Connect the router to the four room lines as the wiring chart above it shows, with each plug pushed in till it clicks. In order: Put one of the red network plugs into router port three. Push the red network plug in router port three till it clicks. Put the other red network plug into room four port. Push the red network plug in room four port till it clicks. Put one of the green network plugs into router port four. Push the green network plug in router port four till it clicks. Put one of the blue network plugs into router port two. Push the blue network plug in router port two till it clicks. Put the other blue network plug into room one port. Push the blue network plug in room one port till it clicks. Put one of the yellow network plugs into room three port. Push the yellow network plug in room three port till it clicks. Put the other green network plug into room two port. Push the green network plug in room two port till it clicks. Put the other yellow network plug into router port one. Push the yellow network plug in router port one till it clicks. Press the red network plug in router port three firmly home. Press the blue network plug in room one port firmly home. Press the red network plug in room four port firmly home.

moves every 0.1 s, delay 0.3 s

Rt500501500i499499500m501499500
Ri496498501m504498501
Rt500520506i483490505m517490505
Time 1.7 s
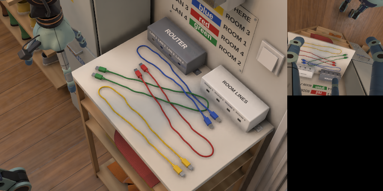C555 R451702414501600500458500591142t500418647i571541647m429541647e367624396

Rt500525507i483490505m517490505
Rt500525506i483490504m517490504
Rt500529501i483490502m517490502
Rt500532497i483490501m517490501
Rt500532494i483490500m517490500
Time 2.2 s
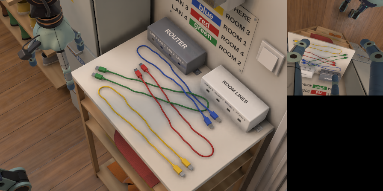C555 R451702414501600500458500591117t500434652i558533651m442533651e367624396

Rt500531489i483490498m517490498
Rt500529486i487492497m513492497
Rt500527483i490494497m510494497
Rt500524480i492496497m508496497
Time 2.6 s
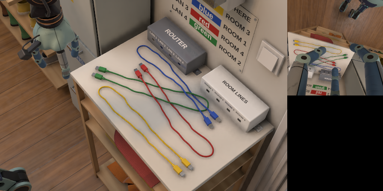C555 R451702414501600500458500591062t500472651i538522653m462522653e367624396

Rt500520480i494497496m506497496
Rt500516482i496498497m504498497
Rt500513479 B501498500
Rt500508488 B502495500
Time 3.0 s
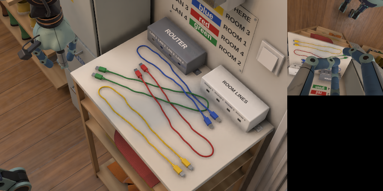C555 R451702414501600500458500591027t500511628i523513649m477513649e367624396

Rt500504492 B505489500
Rt500501495 B508483500
Rt500500496 B510478500
Rt500500496 B512474501
